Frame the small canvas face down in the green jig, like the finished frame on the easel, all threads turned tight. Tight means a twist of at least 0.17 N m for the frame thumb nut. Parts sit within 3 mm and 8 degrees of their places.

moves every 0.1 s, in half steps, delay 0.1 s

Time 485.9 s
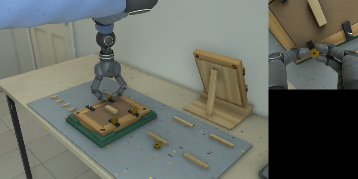C526 R471639512500600500401500489013t500481659i515516660m485517660e500515414

R497498499500600500500
R496498498500600500500
R496498498500600500500e503526498
R494498499500600500500
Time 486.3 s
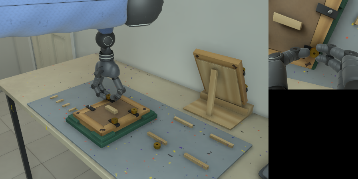C526 R471639511500600501419500558013t500481658i515516660m485517660e501522412

R496498500500600500500
R496498500500600500500e500526500
R496498500500600500500
R496498500500602500500
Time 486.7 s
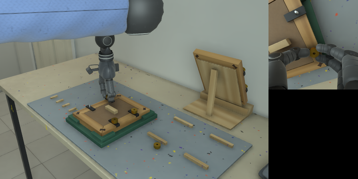C526 R470639511500600500479500598013t500481659i515516660m485517660e501527411

R496498500500602500500e499526498
R497498499500600500500
R497498502500592500500
R497498499500560500500
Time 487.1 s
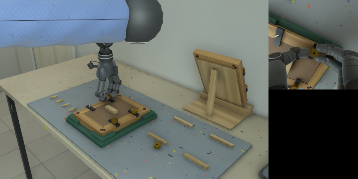C526 R470639511500600500550500587013t500481659i515516660m485517660e501531410

hold
Rt500503498
R498498501t500504498i500497498
Rt500503499m500496499e500496500
R497498499500494500500t500501500i500499500m500499500e501484502
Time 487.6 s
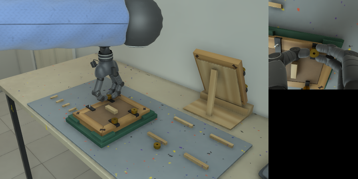C526 R470639511500600500564500577013t500480659i515516659m485517660e501533410

R497496499500486500500t500499500i500501501m500501500e500476504
R497496499500472500500t500498500i500503501m500502500
R498496501500458500500t500497500i500504500m500504500
R499498498500434500500
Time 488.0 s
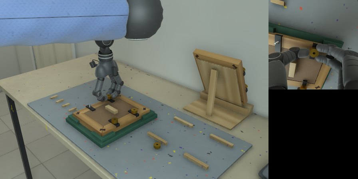C526 R470639511500600500552500585017t500478659i515518660m485518661e501529411

R499496498500416500500
R499496498500406500500i500502500e500480504
R498496501500400500500
R498496501500400500500e499476506
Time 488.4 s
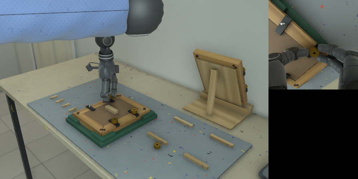C526 R471639511500600500503500600022t500477659i515521660m485521661e501526411

R498496501500400500500
R500496500499400498500
R498498501499400498500m500500499e498474508
R498498501500400500500
